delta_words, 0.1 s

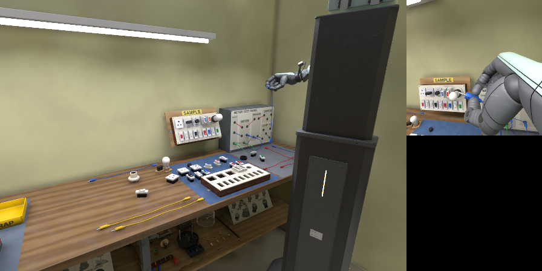R 388 82 1352, -75 64 -19, -42 -24 87, 0, tips 23 42 129, 25 66 131, 8 54 78, -14 51 70. Base. Camera 551, 0 26 96, 100 0 0

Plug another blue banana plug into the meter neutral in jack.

R right 22 up 1 away 3 tipnear 2 cw 6 tipright 3t500503498i501497498m500500500r500500500 B500500500
